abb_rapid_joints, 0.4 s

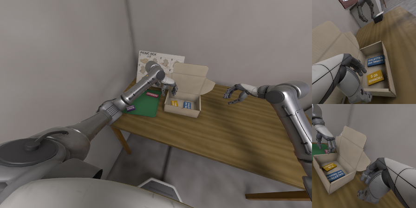R joints 31 46 -13 109 64 -72 15, 675 -261 1002, 4 31 -95, 88 44 17, 26, tips 15 29 134, 25 71 136, 6 72 136, -11 73 131. L joints 44 26 -26 95 57 -83 -14, 695 98 933, 1 0 -100, -49 87 0, 55, tips 13 -15 134, 25 -86 136, 7 -86 136, -12 -87 132. Torso joints 743. Base. Head 17 47. Camera 132 22 1440, 65 20 -74, 29 -96 0
T_ROB_R: MoveAbsJ [31.4,45.6,-12.8,109.5,63.9,-71.8,14.9], vmax, fine, tool0;
T_ROB_R: g_MoveTo 25.9;
T_ROB_R: Set_thumb [15.1,29.4,133.9];
T_ROB_R: Set_index [24.9,71.5,135.5];
T_ROB_R: Set_middle [6.3,71.6,135.6];
T_ROB_R: Set_ring [-11.3,72.6,131.4];
T_ROB_L: MoveAbsJ [44.4,25.7,-26.3,95.1,56.6,-82.5,-14.0], vmax, fine, tool0;
T_ROB_L: g_MoveTo 54.7;
T_ROB_L: Set_thumb [12.7,-15.2,134.4];
T_ROB_L: Set_index [25.0,-86.4,135.5];
T_ROB_L: Set_middle [6.9,-85.9,135.8];
T_ROB_L: Set_ring [-11.8,-86.6,131.6];
Set_torso [742.7];
Set_base [0.0,0.0,0.0];
Set_head [16.9,47.3];

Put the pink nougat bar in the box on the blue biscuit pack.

T_ROB_R: MoveAbsJ [31.5,45.6,-12.8,109.4,63.9,-71.8,14.8], vmax, fine, tool0;
T_ROB_R: Set_thumb [15.3,30.1,133.3];
T_ROB_R: Set_index [24.9,71.4,135.5];
T_ROB_R: Set_middle [6.8,72.3,135.0];
T_ROB_R: Set_ring [-11.3,72.5,131.4];
T_ROB_L: MoveAbsJ [36.8,29.7,-22.6,104.1,47.1,-83.3,0.5], vmax, fine, tool0;
T_ROB_L: g_MoveTo 45.1;
T_ROB_L: Set_thumb [13.0,-21.7,133.3];
T_ROB_L: Set_index [25.0,-80.2,134.5];
T_ROB_L: Set_middle [6.8,-80.9,134.7];
T_ROB_L: Set_ring [-11.8,-82.8,131.6];
Set_head [16.8,47.3];
